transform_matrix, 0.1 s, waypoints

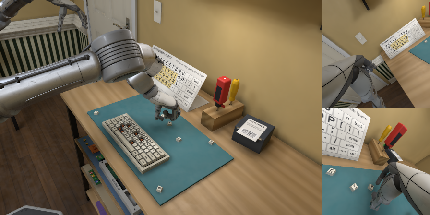R 720 -225 39, 3 -3 -100, 78 -62 4, 12, tips 16 31 123, 18 71 124, 7 47 80, -11 44 71. L 568 323 293, 0 0 -100, -100 0 0, 104, tips 9 10 133, 25 -112 135, 7 -113 135, -11 -113 131. Base. Camera 195 -836 675, 51 63 -58, 80 -60 5
right matrix: 0.624 0.781 0.031 0.720 0.781 -0.624 -0.028 -0.225 -0.003 0.041 -0.999 0.039; gripper: 0.012; thumb: 0.016 0.031 0.123; index: 0.018 0.071 0.124; middle: 0.007 0.047 0.080; ring: -0.011 0.044 0.071
left matrix: 0.001 -1.000 -0.003 0.568 -1.000 -0.001 0.000 0.323 0.000 0.003 -1.000 0.293; gripper: 0.104; thumb: 0.009 0.010 0.133; index: 0.025 -0.112 0.135; middle: 0.007 -0.113 0.135; ring: -0.011 -0.113 0.131
base: 0.000 0.000 0.000

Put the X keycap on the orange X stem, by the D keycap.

right matrix: 0.666 0.745 0.041 0.734 0.746 -0.665 -0.033 -0.230 0.002 0.053 -0.999 0.024; thumb: 0.016 0.031 0.122; index: 0.017 0.071 0.124; middle: 0.006 0.047 0.081
left matrix: 0.001 -1.000 -0.001 0.567 -1.000 -0.001 -0.001 0.322 0.001 0.001 -1.000 0.294
